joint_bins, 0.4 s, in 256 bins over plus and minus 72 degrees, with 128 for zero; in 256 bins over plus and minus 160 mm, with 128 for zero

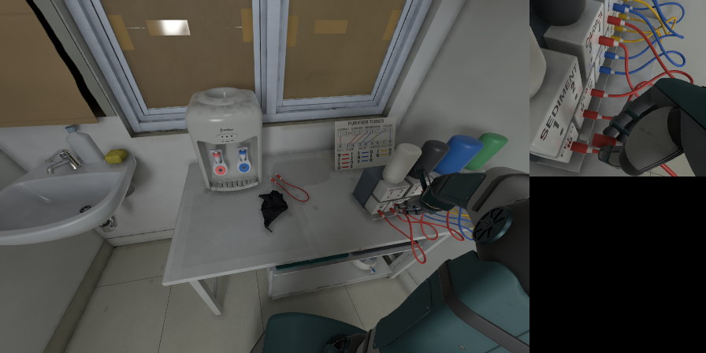R joints 29 9 115 29 61, 522 -219 877, 35 40 -84, 20 -91 -36, 7, tips 15 34 124, 22 57 126, 5 55 125. Torso joints 437. Base. Camera 22 190 1397, 73 15 -66, 20 -98 0

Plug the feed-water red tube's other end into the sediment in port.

127 129 128 126 130 0 128 128 128 128 128 128 128 128 128 128 128 128 128
